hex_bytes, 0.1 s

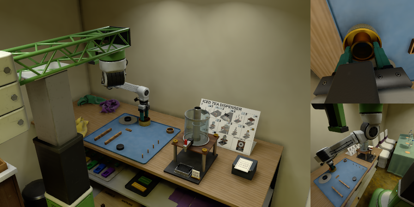R -106 1013 1917, 0 100 0, -52 0 -86, 53. Base. Camera 1073, -1 42 91, 100 2 0

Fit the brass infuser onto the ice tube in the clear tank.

84081E7808008008008AF800800800
